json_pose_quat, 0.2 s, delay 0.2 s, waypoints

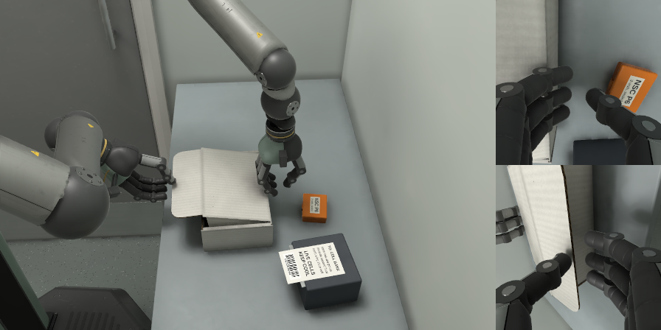R 370 103 108, 73 11 -67, -67 -9 -74, 13, tips 0 -16 145, 23 14 147, 0 15 146, -23 15 146. L 623 139 84, 2 1 -100, 99 13 2, 13, tips 0 17 145, 23 -14 146, 0 -14 147, -23 -15 147. Base. Camera 606 -665 932, -5 71 -70, 100 5 -2
{"right": {"position": [0.370, 0.103, 0.108], "rotation": [0.309, -0.688, 0.602, -0.264], "gripper": 0.013, "thumb": [0.000, -0.016, 0.145], "index": [0.023, 0.014, 0.147], "middle": [0.000, 0.015, 0.146], "ring": [-0.023, 0.015, 0.146]}, "left": {"position": [0.623, 0.139, 0.084], "rotation": [0.005, 0.659, 0.752, 0.011], "gripper": 0.013, "thumb": [0.000, 0.017, 0.145], "index": [0.023, -0.014, 0.146], "middle": [0.000, -0.014, 0.147], "ring": [-0.023, -0.015, 0.147]}, "base": [0.000, 0.000, 0.000]}

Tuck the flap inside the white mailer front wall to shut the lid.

{"right": {"position": [0.373, 0.103, 0.109], "rotation": [0.296, -0.694, 0.606, -0.253], "gripper": 0.005, "thumb": [0.000, -0.008, 0.143], "index": [0.023, 0.008, 0.146], "middle": [0.000, 0.010, 0.145], "ring": [-0.023, 0.009, 0.146]}, "left": {"position": [0.620, 0.138, 0.084], "rotation": [0.004, 0.659, 0.752, 0.009], "index": [0.023, -0.015, 0.146]}}
